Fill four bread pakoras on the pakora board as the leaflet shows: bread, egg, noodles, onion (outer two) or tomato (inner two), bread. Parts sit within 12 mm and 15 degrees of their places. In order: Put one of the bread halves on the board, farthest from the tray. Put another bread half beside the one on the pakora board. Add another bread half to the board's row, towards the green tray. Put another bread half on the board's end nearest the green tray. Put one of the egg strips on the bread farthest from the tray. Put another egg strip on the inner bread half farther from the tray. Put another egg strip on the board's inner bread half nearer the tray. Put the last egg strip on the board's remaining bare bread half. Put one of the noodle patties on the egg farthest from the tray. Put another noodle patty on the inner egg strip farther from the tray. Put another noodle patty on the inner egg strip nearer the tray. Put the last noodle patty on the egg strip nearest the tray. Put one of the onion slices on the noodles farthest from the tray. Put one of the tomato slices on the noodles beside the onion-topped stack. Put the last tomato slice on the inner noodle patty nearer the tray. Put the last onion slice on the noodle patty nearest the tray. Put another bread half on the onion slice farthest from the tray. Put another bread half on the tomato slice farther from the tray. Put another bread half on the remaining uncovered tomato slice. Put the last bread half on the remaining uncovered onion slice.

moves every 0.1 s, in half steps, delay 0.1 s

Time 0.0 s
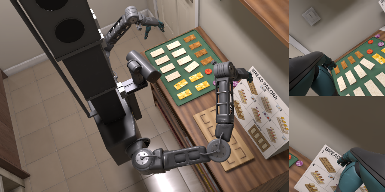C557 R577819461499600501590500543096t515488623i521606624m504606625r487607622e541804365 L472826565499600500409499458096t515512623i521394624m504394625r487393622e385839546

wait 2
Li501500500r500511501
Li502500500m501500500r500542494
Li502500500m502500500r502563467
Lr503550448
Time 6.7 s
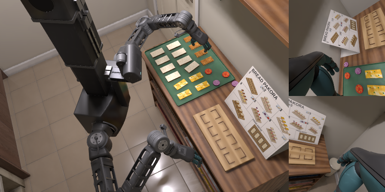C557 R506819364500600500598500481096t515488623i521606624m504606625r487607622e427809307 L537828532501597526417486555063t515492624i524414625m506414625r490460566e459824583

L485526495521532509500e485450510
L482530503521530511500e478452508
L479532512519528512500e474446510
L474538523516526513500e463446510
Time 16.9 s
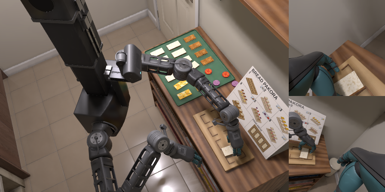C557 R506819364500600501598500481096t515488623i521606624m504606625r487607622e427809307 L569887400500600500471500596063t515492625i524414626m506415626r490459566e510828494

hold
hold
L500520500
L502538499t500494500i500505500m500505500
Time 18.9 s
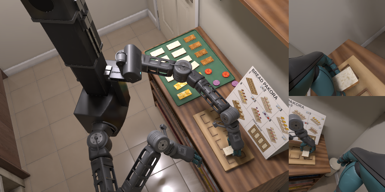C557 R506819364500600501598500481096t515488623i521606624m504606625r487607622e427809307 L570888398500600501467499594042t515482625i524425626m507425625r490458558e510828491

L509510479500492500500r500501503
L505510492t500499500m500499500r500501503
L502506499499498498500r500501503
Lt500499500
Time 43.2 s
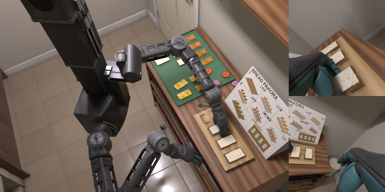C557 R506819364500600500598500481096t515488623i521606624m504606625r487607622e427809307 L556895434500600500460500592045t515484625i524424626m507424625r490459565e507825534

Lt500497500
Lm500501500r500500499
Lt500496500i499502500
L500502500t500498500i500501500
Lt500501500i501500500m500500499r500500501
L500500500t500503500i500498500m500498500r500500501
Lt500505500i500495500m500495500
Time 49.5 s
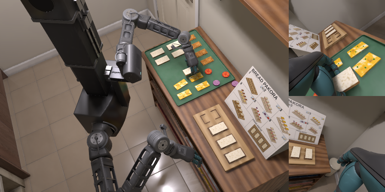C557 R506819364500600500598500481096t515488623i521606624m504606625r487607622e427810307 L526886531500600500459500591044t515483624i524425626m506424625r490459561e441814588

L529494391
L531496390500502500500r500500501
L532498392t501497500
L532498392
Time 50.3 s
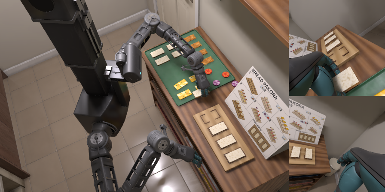C557 R506819364500600500598500481096t515488623i521606624m504606625r487607622e427810307 L537885490499600500460499591044t516483624i524425626m506424625r490459563e471818578

L530508393t500498500
L529510395i500502499r500500501
L525512407m500499500
L522516423r500500502
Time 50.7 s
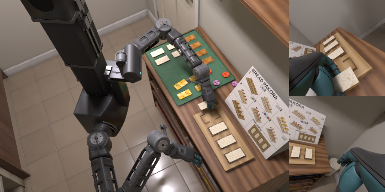C557 R506819364500600500598500481096t515488623i521606624m504606625r487607622e427810307 L544887468500600500460500592044t515484625i524426626m506424625r490459562e488820564

L516518445
L509518467t500495499i499503500m500501500
L504512483t500493499i499504500m500502500r500500498
Lr500500497
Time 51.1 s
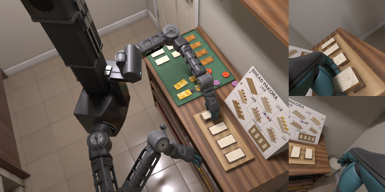C557 R506819364500600500598500481096t515488623i521606624m504606625r487607622e427810307 L547890455500600500460500592044t515484625i524425625m506423625r490459564e496822555

L500502500t501495500
Lt501497500r500499498
Lt501498500i500503500m500501500r500499500
Lt501498500r500500501
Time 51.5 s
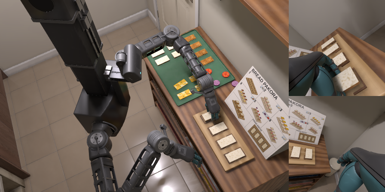C557 R506819364500600500598500481096t515488623i521606624m504606625r487607622e427810307 L547891455500600500460500592043t515483625i524426626m506424625r490459561e497823554

L498508501500498500500t500499500i500502500m500499500r500501502
L498514501501496502500r500501502
L498520501r500500502e503498497
L500520500
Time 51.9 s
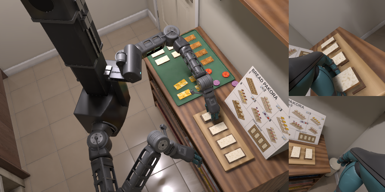C557 R506819364500600500598500481096t515488623i521606624m504606625r487607622e427810307 L547893455500600500459499591044t515484625i524426626m506423625r490460563e497823554

L501514502r500500501
Lr500500501
hold
hold
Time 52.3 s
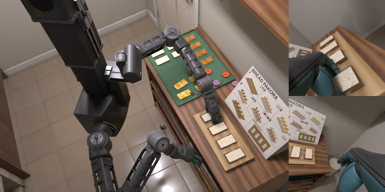C557 R506819364500600500598500481096t515488623i521606624m504606625r487607622e427810307 L547895455500600500459500591045t515484625i524425626m506423625r490459564e497823554

L500500500t500499500i500501500
Lt500499500i500501500
Lt500502500i500498500m500498500
L500498500t500504500i500495500m500495500
L500488500t500509500i500487499m500492500
L500476500t500506500m500494500r500500501
L497472503i500495499
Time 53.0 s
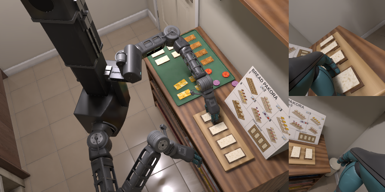C557 R506819364500600500598500481096t515488623i521606624m504606625r487607622e427810307 L547893455500600501459499591061t515492625i524414625m506416625r490459565e497822554

L493474509
L486480518t500499499i500502500
L482484522r500500501
L487490516
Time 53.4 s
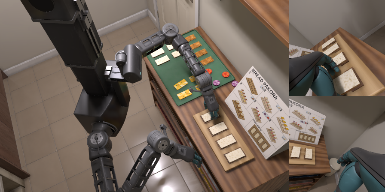C557 R506819364500600501598500481096t515488623i521606624m504606625r487607622e427810307 L545888458500600501459499591061t515491624i524415625m506415625r490459566e494821558

hold
hold
hold
hold
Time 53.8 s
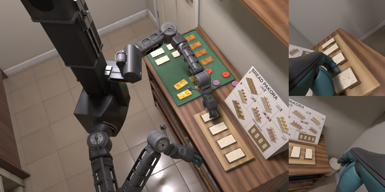C557 R506819364500600500598500481096t515488623i521606624m504606625r487607622e427810307 L544888459500600500459499591061t515491624i524415625m506415625r490459566e494820559

Lt500501501i499499501m500501500
Lt500505501i498494501m499511498
Lt500512501i495487501m499532479
Lt500517499i494484499m500537461
Lt500515498i494487497m501525457
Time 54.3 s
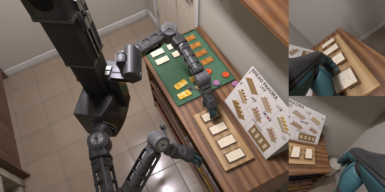C557 R506819364500600500598500481096t515488623i521606624m504606625r487607622e427810307 L544888459500600500459499591063t515500625i520404627m505440612r490459566e494820559

Lt500509498m501509472
Li498497499
Lm500501496
hold
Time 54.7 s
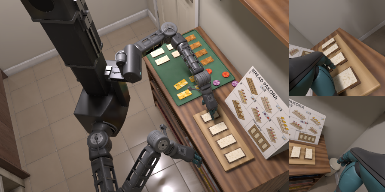C557 R506819364500600500598500481096t515488623i521606624m504606625r487607622e427810307 L544888459500600500459499591070t515511623i516396624m506456576r490459566e494820559

Lm500500499
hold
L499496503t500485501i499511501
L496486506t500483499
L487478516t500485496i500514499
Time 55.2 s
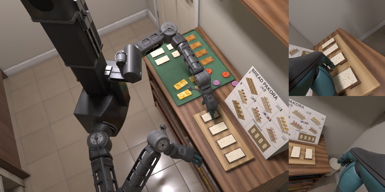C557 R506819364500600500598500481096t515488623i521606624m504606625r487607622e427810307 L544887459500600500459499591059t515503624i515402625m506456574r490459566e493820559

L474472533t500491492i500513489
L458476552t500496494i500508493
L445482570t500497493i500504492
L435490578t500496497i500501501m500500499r500500499
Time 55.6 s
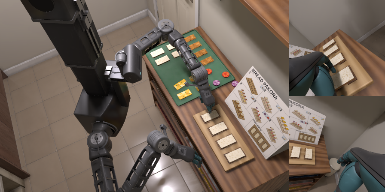C557 R506819364500600501598500481096t515488623i521606624m504606625r487607622e427810307 L538882467500600500459500591039t515491616i515416617m506456574r490459566e484818568

L432498581t500499498i500501498m501500500r500501500
L432508581503500501500m501500500
L435516582t500501499m500500501
L438526579m499500500
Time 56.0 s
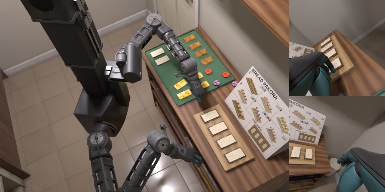C557 R506819364500600501598500481096t515488623i521606624m504606625r487607622e427810307 L524882483500600501459499591037t515489614i515418615m507456574r490460566e465817581

L442538573501498502500
L452548559
L466554541501500502500
L481548524
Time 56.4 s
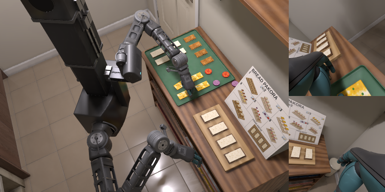C557 R506819364500600501598500481096t515488623i521606624m504606625r487607622e427810307 L513890497499600502458498591037t515489613i515417614m506456574r490460566e450816586

L493536511
L499520503
L500510500
hold
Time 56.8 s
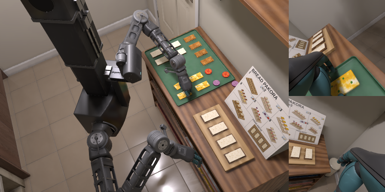C557 R506819364500600501598500481096t515488623i521606624m504606625r487607622e427810307 L511896499499600502458498591037t515489613i515417614m506456574r490460566e450816586

hold
hold
L499512498
L499524498t500496495i501505493
L499528498t501495494
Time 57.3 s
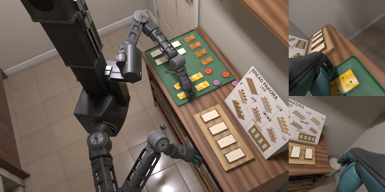C557 R506819364500600500598500481096t515488623i521606624m504606625r487607622e427810307 L511898499499600502458498591037t515489613i515418614m506456574r490460566e451817586

L502522499t501495495i501504495
L500518500t501496498i501504499
L500514500t500498500i500501500
Lt500497499i500503499m500500498r500499498
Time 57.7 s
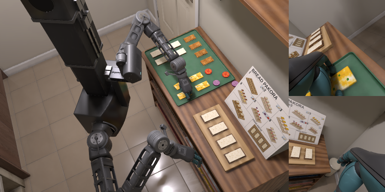C557 R506819364500600500598500481096t515488623i521606624m504606625r487607622e427810307 L511903499499600502458498591027t516483607i516424608m506456574r490460566e453818585

Lt500496499i500504499m500500497r500500497
Li501505499m500500497r500500497
Lm500500497r500500497
Lm500500497r500500497
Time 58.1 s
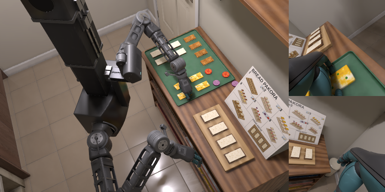C557 R506819364500600500598500481096t515488623i521606624m504606625r487607622e427810307 L511903499499600502458498591026t516482606i516425607m506456571r490460563e453818585

L500494500t500496499m501500497r500500497
L500480500m501500497r500500497
L507464489
L518452470m500500497r500499498
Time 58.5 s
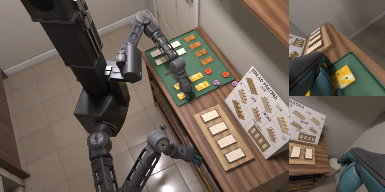C557 R506819364500600500598500481096t515488623i521606624m504606625r487607622e427810307 L511902499499600502458498591026t516481607i517425607m507456568r490460560e453817585

L534452442
L547458420e585506470
L555468407m500499499r500499499
L560474403
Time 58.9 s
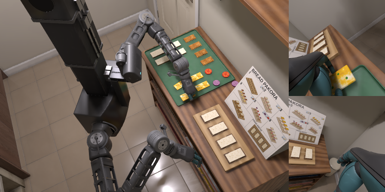C557 R506819364500600500598500481096t515488623i521606624m504606625r487607622e427810307 L517893489499600502458498591026t516481607i517425608m507456565r490459558e462818582

L558482399500502500500
L558484399
L558488399e592504420
L559490401e584498417
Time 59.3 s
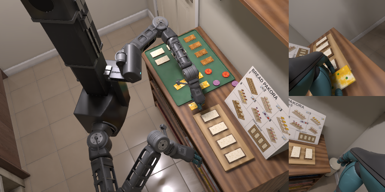C557 R506819364500600500598500481096t515488623i521606624m504606625r487607622e427810307 L529889469499600502459498591026t516481607i517425608m507455564r490458557e483820569

L559492401
L559494401499502498500
L558496399
L558498399
